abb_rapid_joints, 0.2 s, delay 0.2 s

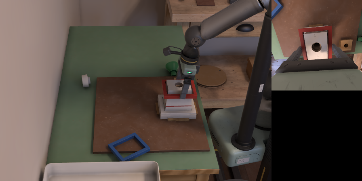R joints -70 -5 1 133 1 44 -7, 150 327 946, 3 14 -99, 97 -22 0, 103. Torso joints 426. Base. Camera -1019 840 1904, 76 -22 -61, -26 -96 2
MoveAbsJ [-70.1,-5.0,0.7,132.8,1.3,43.8,-7.1], vmax, fine, tool0;
g_MoveTo 103.4;
Set_torso [425.6];
Set_base [0.0,0.0,0.0];

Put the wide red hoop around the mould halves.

MoveAbsJ [-69.6,-0.5,1.2,136.6,1.5,35.4,-7.3], vmax, fine, tool0;
g_MoveTo 93.4;
Set_base [0.0,-0.2,0.0];
